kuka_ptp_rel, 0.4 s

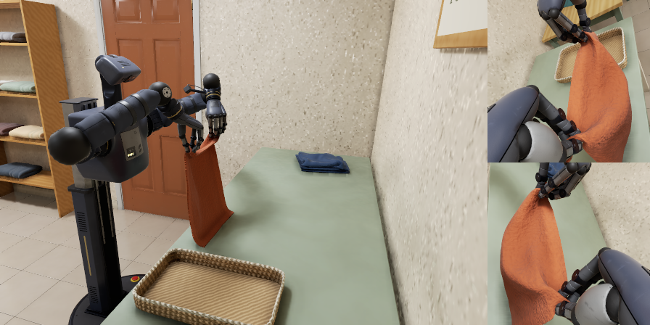R joints 113 53 -79 120 105 -72 21, 424 -109 360, 1 0 -100, 61 79 0, 2, tips 15 37 126, 21 54 127, 4 54 126, -12 46 122, -28 49 109. L joints 113 50 -80 116 110 -71 10, 427 97 362, 0 0 -100, -48 88 0, 0, tips 16 -38 125, 21 -51 126, 5 -51 125, -12 -47 122, -28 -49 109. Torso joints 665. Base. Camera 893 -1121 691, -25 91 -33, 96 27 2

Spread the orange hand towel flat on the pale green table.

R: PTP_REL {A1 4.71, A2 -2.93, A3 3.68, A4 -6.15, A5 5.46, A6 -6.12, A7 -0.75}
R: GRIP(0.0)
L: PTP_REL {A1 5.15, A2 -2.82, A3 2.94, A4 -6.01, A5 5.26, A6 -5.84, A7 -0.31}
